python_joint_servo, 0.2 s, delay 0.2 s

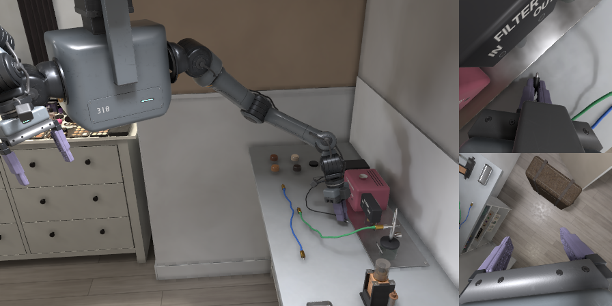R joints -4 119 33 139 -65 31 -36, 357 -277 539, 23 17 -96, 30 -95 -10, 94. L joints -7 46 14 60 -51 -25 44, 371 653 37, 33 5 -94, 16 -99 0, 11. Torso joints 684. Base. Camera 1224 -345 962, -76 46 -46, 53 85 -3
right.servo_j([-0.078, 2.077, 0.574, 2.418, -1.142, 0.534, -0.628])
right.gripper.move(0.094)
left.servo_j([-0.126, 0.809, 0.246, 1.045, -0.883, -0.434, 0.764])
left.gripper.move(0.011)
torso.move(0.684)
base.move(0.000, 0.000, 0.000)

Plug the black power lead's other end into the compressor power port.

left.servo_j([-0.323, 0.773, 0.432, 1.192, -0.858, -0.518, 0.991])
left.gripper.move(0.000)
